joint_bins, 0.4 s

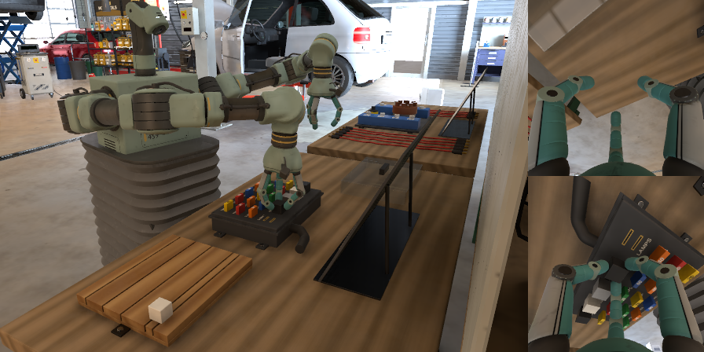R joints 98 3 -96 67 -112 110 14, 541 30 936, -7 -1 -100, -97 -24 7, 31, tips 0 -21 144, 21 11 146, -22 13 146. L joints 131 78 -108 113 -125 136 -92, 360 441 1041, 0 0 -100, 24 -97 0, 71, tips 0 43 146, 37 -22 146, -37 -22 146. Torso joints 305. Base. Camera 1135 -645 1334, -65 68 -34, 72 69 -1

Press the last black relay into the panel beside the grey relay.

139 151 125 139 132 133 113 56 128 126 129 128 128 128 127 128 128 128 128 128 128 128 128 128 128 128 128 128 128 128 128 128 128 128 128 128 128 128
